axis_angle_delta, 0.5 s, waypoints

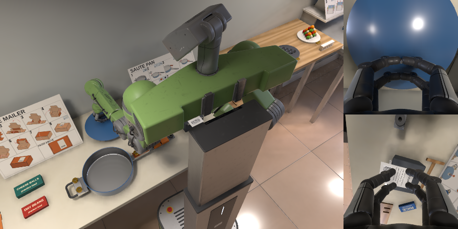R 328 -112 959, 0 0 -100, 95 32 0, 20, tips 19 -18 147, 18 18 146, -18 18 147, -18 -18 147. L 584 287 869, 0 0 -100, -8 100 0, 0, tips 19 9 131, 18 -7 131, -18 -5 129, -18 5 129. Base. Camera -461 367 2041, 58 -28 -77, -47 -88 -3

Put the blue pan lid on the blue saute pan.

right position: 0.0 0.0 0.0; rotation: -0.81 -0.51 -0.29 0.2; gripper: 2.0; thumb: 0.0 0.1 0.0; index: 0.0 0.0 0.0; middle: 0.0 0.0 0.0; ring: 0.0 0.0 0.0
left position: 0.0 0.0 2.0; rotation: 0.30 0.10 -0.95 0.2; gripper: 0.0; thumb: -0.1 -1.9 -1.5; index: 0.0 2.8 -2.5; middle: 0.0 2.6 -2.0; ring: 0.0 -2.6 -2.0
base: 0.0 0.0 0.0
